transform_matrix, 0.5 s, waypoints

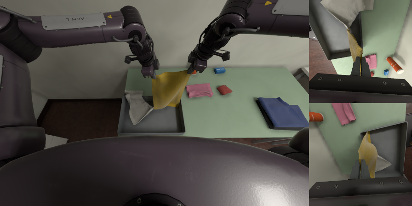R 526 -187 447, 22 11 -97, -97 15 -20, 4. L 520 1 415, 17 -24 -96, 97 -15 21, 3. Base. Head 0 62. Camera 122 -1 850, 47 0 -89, 0 -100 0
right matrix: -0.124 -0.967 0.222 0.526 -0.983 0.150 0.106 -0.187 -0.135 -0.205 -0.969 0.447; gripper: 0.004
left matrix: 0.193 0.967 0.166 0.520 0.959 -0.150 -0.240 0.001 -0.207 0.206 -0.956 0.415; gripper: 0.003
base: 0.000 0.000 0.000
head: 0.001 1.082

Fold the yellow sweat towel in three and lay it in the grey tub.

right matrix: -0.126 -0.970 0.207 0.524 -0.983 0.151 0.106 -0.190 -0.134 -0.190 -0.972 0.453; gripper: 0.006
left matrix: 0.181 0.972 0.151 0.521 0.961 -0.142 -0.238 0.003 -0.210 0.188 -0.960 0.423; gripper: 0.000
